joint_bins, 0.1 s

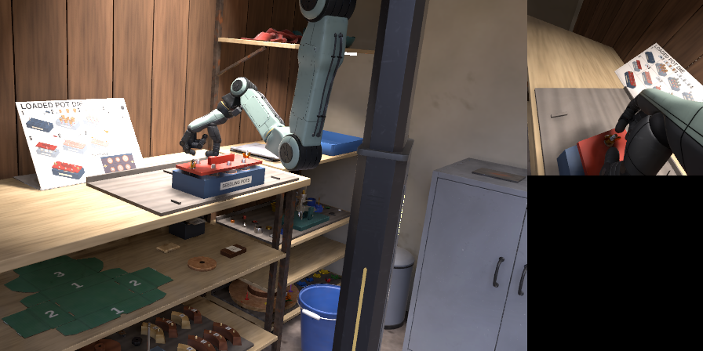R joints 37 1 118 31 -94 -46, 485 -159 138, 2 1 -100, 95 31 3, 16, tips 22 30 129, 23 78 129, 8 52 89, -14 49 78. Torso joints 763. Base. Camera -223 1355 528, 29 -92 -25, -94 -32 8

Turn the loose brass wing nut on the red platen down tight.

126 132 120 129 127 121 31 128 130 127 128 126 128 128 128 128 128 128 128 128 128 128 128
